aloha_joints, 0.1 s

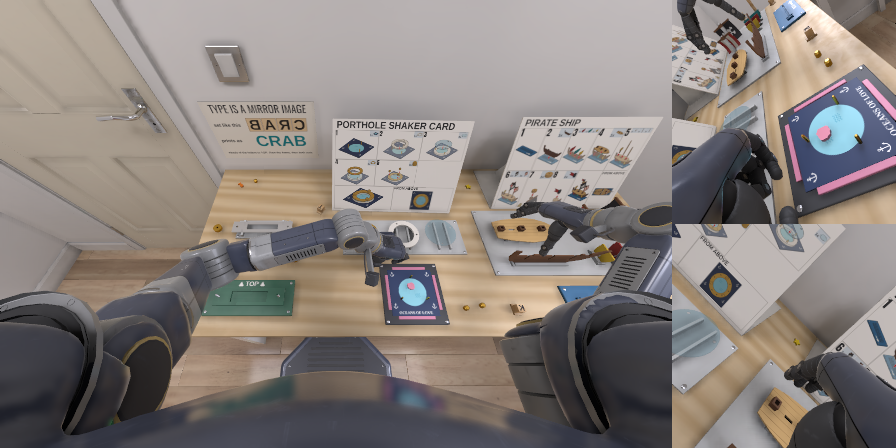R joints 88 43 -45 84 58 -87 -43, 402 -526 139, 0 0 -100, 98 18 0, 96, tips 15 -12 123, 21 106 124, 4 106 125, -13 107 122, -28 104 102. L joints 9 43 -83 90 46 -58 -5, 346 -145 54, 0 0 -100, -17 99 0, 16, tips 17 -25 106, 17 -69 108, 6 -44 74, -10 -40 66, -21 -39 59. Torso joints 580. Base. Head 0 58. Camera 102 -2 667, 53 0 -85, 0 -100 0
[0.163, 0.755, -1.446, 1.575, 0.806, -1.010, -0.093, 0.17, 0.017, -0.025, 0.106, 0.017, -0.069, 0.108, 0.006, -0.044, 0.074, -0.010, -0.040, 0.066, -0.021, -0.039, 0.059, 1.531, 0.745, -0.778, 1.466, 1.013, -1.526, -0.755, 1.00, 0.015, -0.012, 0.123, 0.021, 0.106, 0.124, 0.004, 0.106, 0.125, -0.013, 0.107, 0.122, -0.028, 0.104, 0.102, 0.580, 0.000, 0.000, 0.000, -0.002, 1.013]

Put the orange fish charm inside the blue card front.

[0.357, 0.727, -1.462, 1.650, 0.782, -1.063, -0.094, 0.17, 0.017, -0.025, 0.106, 0.017, -0.069, 0.108, 0.006, -0.044, 0.074, -0.010, -0.040, 0.066, -0.021, -0.039, 0.060, 1.531, 0.746, -0.778, 1.464, 1.013, -1.526, -0.756, 1.00, 0.015, -0.012, 0.123, 0.021, 0.106, 0.124, 0.004, 0.106, 0.125, -0.013, 0.107, 0.122, -0.028, 0.104, 0.102, 0.580, 0.000, 0.000, 0.000, -0.002, 1.013]
